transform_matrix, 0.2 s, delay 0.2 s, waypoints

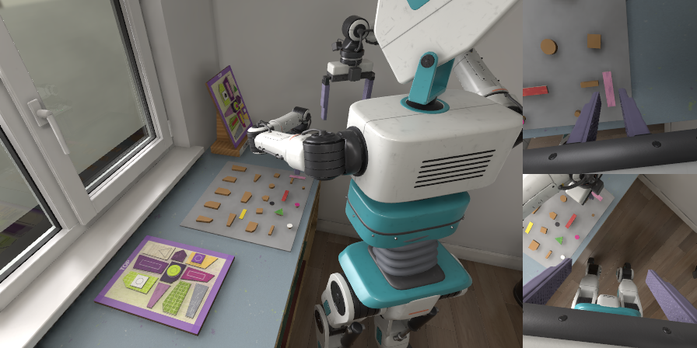R 370 40 1151, 0 0 -100, 0 -100 0, 128. L 554 129 814, 0 0 -100, 88 -48 0, 32. Base. Camera -491 485 1590, 80 -14 -59, -21 -98 -4
right matrix: 1.000 -0.001 0.000 0.370 -0.001 -1.000 0.002 0.040 0.000 -0.002 -1.000 1.151; gripper: 0.128
left matrix: 0.477 0.879 0.003 0.554 0.879 -0.477 0.002 0.129 0.003 0.002 -1.000 0.814; gripper: 0.032
base: 0.000 0.000 0.000

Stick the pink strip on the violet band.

right matrix: 1.000 -0.001 0.001 0.370 -0.001 -1.000 0.002 0.040 0.001 -0.002 -1.000 1.151
left matrix: 0.481 0.877 0.000 0.554 0.877 -0.481 0.002 0.129 0.002 -0.001 -1.000 0.810
